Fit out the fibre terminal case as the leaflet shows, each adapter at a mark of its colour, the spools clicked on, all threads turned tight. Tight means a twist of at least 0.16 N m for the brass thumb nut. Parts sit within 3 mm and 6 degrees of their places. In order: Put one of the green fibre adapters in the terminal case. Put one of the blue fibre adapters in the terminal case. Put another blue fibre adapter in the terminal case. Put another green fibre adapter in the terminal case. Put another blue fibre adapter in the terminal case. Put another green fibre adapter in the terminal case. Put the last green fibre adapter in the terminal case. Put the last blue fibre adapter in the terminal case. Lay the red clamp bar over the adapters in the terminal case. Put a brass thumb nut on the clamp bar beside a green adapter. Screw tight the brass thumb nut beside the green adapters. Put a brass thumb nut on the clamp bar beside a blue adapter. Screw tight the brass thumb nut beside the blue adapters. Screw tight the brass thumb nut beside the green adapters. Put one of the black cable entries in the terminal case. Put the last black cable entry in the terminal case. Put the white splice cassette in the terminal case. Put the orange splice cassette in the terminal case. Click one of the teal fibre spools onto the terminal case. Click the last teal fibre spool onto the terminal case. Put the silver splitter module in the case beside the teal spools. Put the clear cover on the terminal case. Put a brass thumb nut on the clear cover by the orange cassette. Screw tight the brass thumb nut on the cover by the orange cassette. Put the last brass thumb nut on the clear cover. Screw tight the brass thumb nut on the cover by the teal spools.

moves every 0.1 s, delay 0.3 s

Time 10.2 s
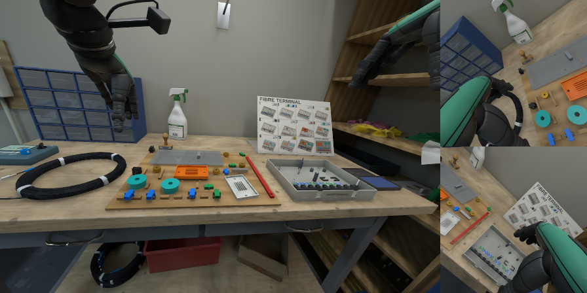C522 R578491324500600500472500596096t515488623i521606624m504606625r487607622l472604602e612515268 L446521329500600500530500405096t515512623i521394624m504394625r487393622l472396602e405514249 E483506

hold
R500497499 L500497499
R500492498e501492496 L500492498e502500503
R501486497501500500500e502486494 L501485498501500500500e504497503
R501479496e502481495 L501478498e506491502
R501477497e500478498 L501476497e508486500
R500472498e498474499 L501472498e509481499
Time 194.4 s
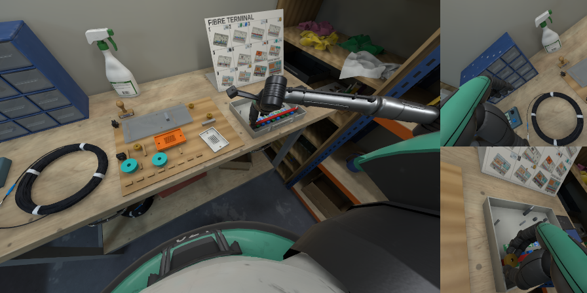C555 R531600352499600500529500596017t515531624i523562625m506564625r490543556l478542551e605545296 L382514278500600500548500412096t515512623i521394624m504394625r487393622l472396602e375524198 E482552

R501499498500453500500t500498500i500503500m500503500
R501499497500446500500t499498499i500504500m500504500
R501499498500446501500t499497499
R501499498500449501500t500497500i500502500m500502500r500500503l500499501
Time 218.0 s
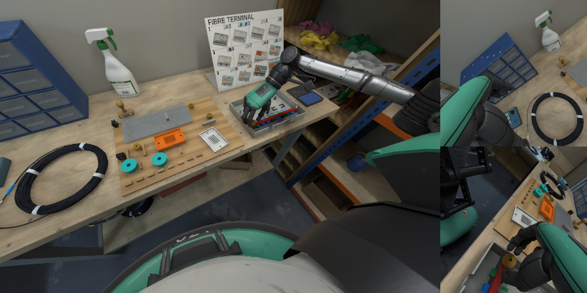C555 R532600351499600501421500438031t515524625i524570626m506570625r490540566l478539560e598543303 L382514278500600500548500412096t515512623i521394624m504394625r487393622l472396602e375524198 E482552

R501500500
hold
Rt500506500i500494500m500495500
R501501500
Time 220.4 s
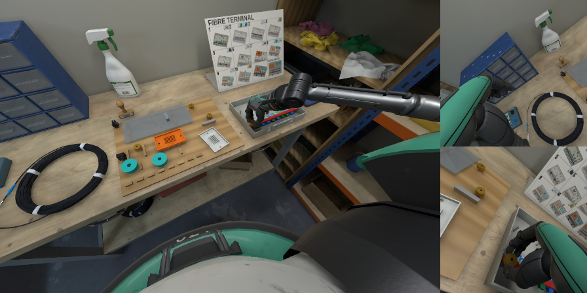C555 R532600351500600500467500595019t515531624i524563626m506566625r491541559l479540554e614537287 L382515278500600500548500412096t515512623i521394624m504394625r487393622l472396602e375524198 E482552

R501499499500459500500t500498500i500503500m500503500
R501498500501456501500t500496500i500504500m500504500
R501498501501458501500t500495500i500505500m500504500r500500503l501499502
R501498502501459501500t501496500i500503500m500501500r500500504l501498503
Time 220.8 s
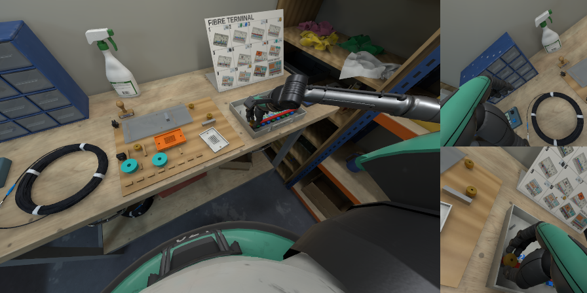C555 R532600351500600500464500593021t514530624i524565626m506567625r491540559l478540553e614537286 L382515278500600500548500412096t515512623i521394624m504394625r487393622l472396602e375524198 E482552

R501499502501459501500t501497500m500499500r500499503
R501499502500457501500r500500502l500500502e490504516
R500499501500454501500r500500502l500500502
R500499501500453501500
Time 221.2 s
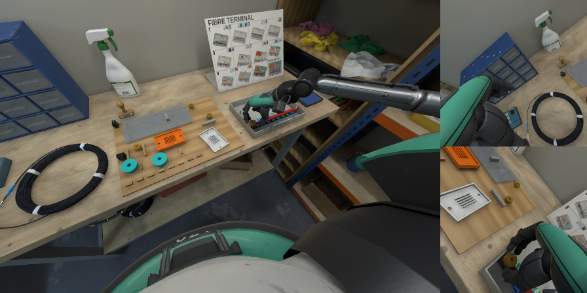C555 R532600351501600500417501556030t514525625i524570626m506571625r491540561l479539555e615536285 L382515278500600500548500412096t515512623i521394624m504394625r487393622l472396602e375524198 E482552

R500500500500459501500r499500502l500500502
R500500501500476501500
R500500500500491500500r500500502
Rr500501501l500501501
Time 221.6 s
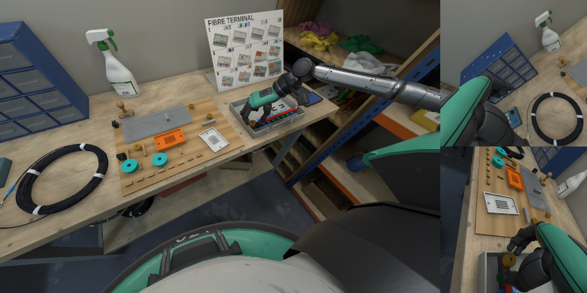C555 R532600351500600501400500495031t515524624i524570625m506570625r491540564l479538558e609539293 L382515278500600500548500412096t515512623i521394624m504394625r487393622l472396602e375524198 E482552

hold
hold
R500501501500506500500
R499502501500510500500t500503500i500497500m500497500
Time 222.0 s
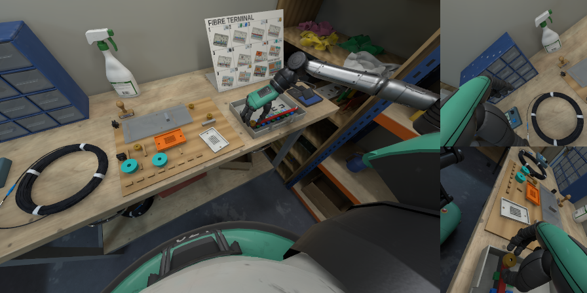C555 R532600351499600500404500473031t515524624i524570625m506570625r490540565l479538559e606541296 L382515278500600500548500412096t515512623i521394624m504394625r487393622l472396602e375524198 E482552

R500502500500508500500t500509500i500491500m500492500
Rt500504499i499498499m500498499
Rt501516496i498492498m500493498r500500498l501500498
Rt503527489i498487495m500487494r500500497
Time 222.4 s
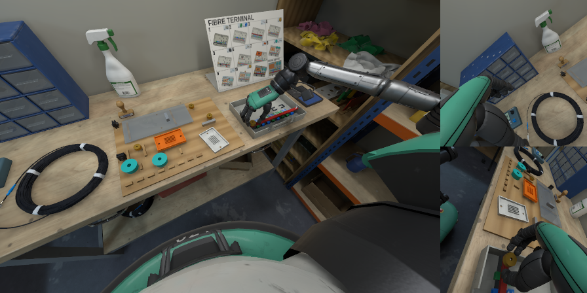C555 R532601351500600500402500480030t515524624i524569625m506569625r490540566l478539560e607541295 L382515278500600500548500412096t515512623i521394624m504394625r487393622l472396602e375524198 E482552

R500499500t505536483i498481493m499482492l501500497
Rr500500497
Rt504534483i496482493m499482492r500500497l500500498
Rl500500498
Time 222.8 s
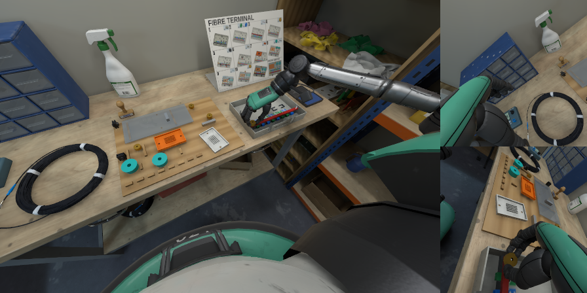C555 R532601351500600500402500483017t515533623i523564625m506564624r490540564l479539558e607540295 L382515278500600500548500412096t515512623i521394624m504394625r487393622l472396602e375524198 E482552

Rr500500497l500500498
R499499500500501500500l501501498
R499499500500506500500
R499499500500511500500i498482493r500501497l500501498
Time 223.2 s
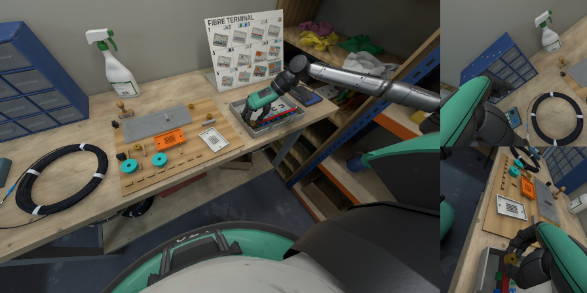C555 R532601351500600500402500483014t515534623i524563624m505564624r490540561l479539556e607540294 L382515278500600500548500412096t515512623i521394624m504394625r487393622l472396602e375524198 E482552

R499499499500514500500
R499499499500515500500
R499499499500515500500t504533484i497483494r499501499l500501499
R499499499500515500500
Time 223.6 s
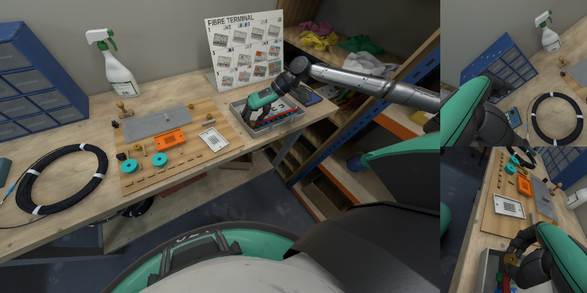C555 R532601351500600500400500490014t515534623i523563624m505563624r490540559l479540553e608540293 L382515278500600500548500412096t515512623i521394624m504394625r487393622l472396602e375524198 E482552

R499499499500514500500
R499499499500513500500t504531485i496485494m500484492r500502499
R499499499500509500500t504530486m500485493l500500499
Ri496486495
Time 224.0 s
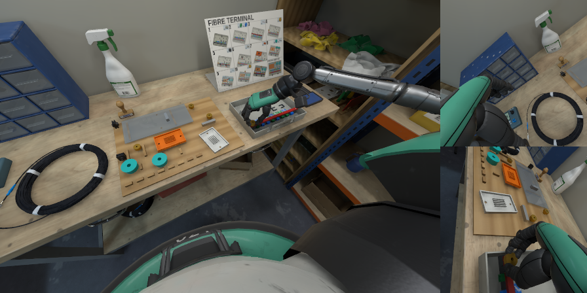C555 R532601351500600501400500509014t515534623i525562624m505563624r490541557l478541552e611538290 L382515278500600500548500412096t515512623i521394624m504394625r487393622l472396602e375524198 E482552

Rt504529487
hold
hold
R499499500499503500500
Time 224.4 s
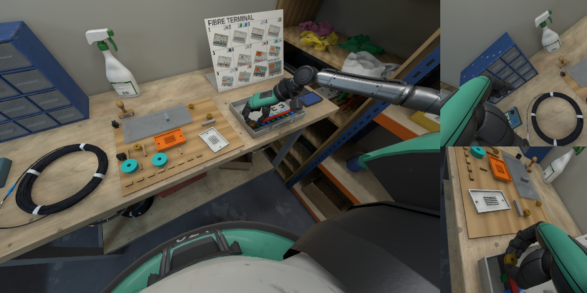C555 R532601351500600501403500525014t515533623i524562625m505563625r490543556l478542551e613537288 L382515278500600500548500412096t515512623i521394624m504394625r487393622l472396602e375524198 E482552

R499499500499507500500
R499499500500509500500
R499499499500509500500
hold
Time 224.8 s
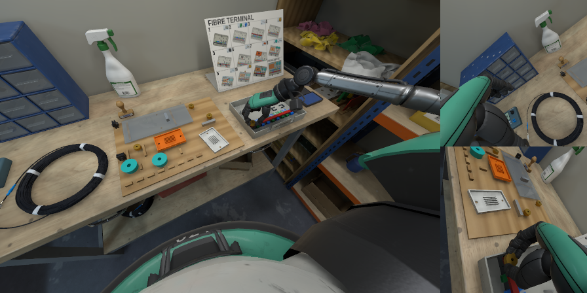C555 R532601351500600500403500526014t515533623i523562625m505563624r490543556l478542551e613537288 L382515278500600500548500412096t515512623i521394624m504394625r487393622l472396602e375524198 E482552

R499499500500502500500
hold
Rt502529487m501486493
hold
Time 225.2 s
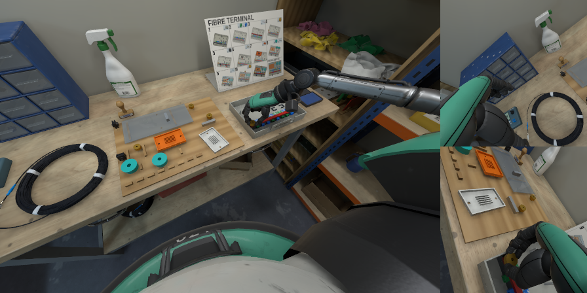C555 R532601351500600500407500537014t515533623i523562625m505563624r490543556l478542551e614537286 L382515278500600500548500412096t515512623i521394624m504394625r487393622l472396602e375524198 E482552

R499499500500504500500
R499499499500508500500
R499499499500510500500
R499499500500509500500
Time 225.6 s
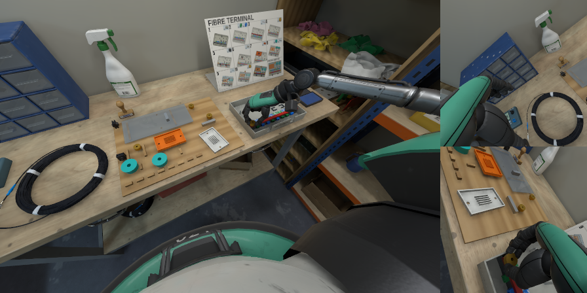C555 R532601351500600500407500537015t515533623i523562625m506563625r490543556l478542551e614537286 L382515278500600500548500412096t515512623i521394624m504394625r487393622l472396602e375524198 E482552

R499499500500506500500
hold
Rt505529488
hold
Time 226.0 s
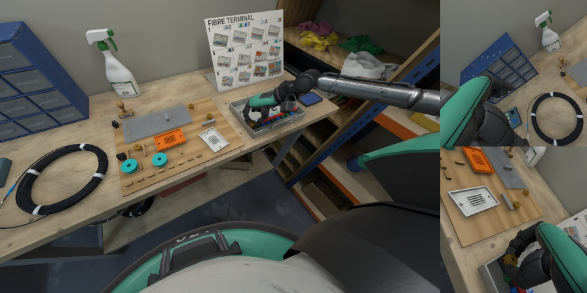C555 R532601351500600500413500549015t513533623i523562625m506564625r490543556l478542551e614536285 L382515278500600500548500412096t515512623i521394624m504394625r487393622l472396602e375524198 E482552

Rt504522491i498489496m499489495
Rt501508498i499496499m500496499
Rt499500500i500501500m500501500
Rt500499500i500502500m501502500
